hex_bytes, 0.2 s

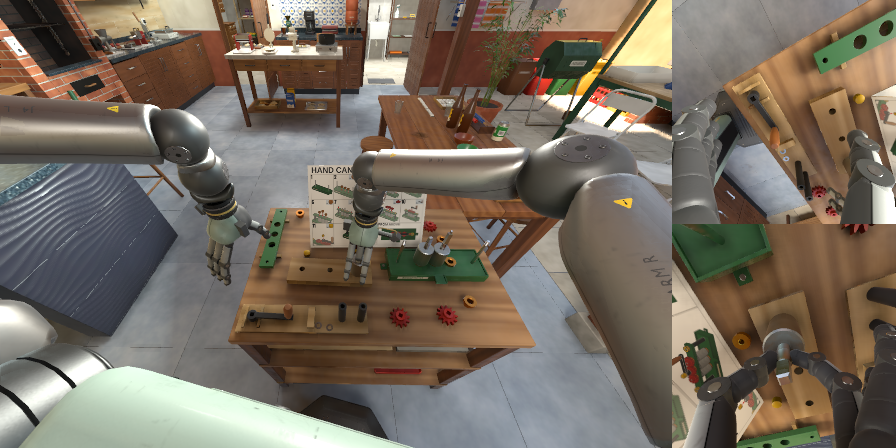R 76 558 409, -1 100 0, -27 0 -96, 8, tips 0 -14 143, 23 90 139, 0 12 145, -23 91 139. L -228 456 337, 1 100 0, 54 -1 84, 126, tips 0 76 145, 23 -74 147, 0 -74 147, -23 -74 147. Base. Camera 678, 0 72 69, 100 0 0

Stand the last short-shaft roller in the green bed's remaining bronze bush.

8147FB700800800800FFF8008008008007C981F8008008008007F4808800800800800800800000800800800800800800800800800800800800800800800
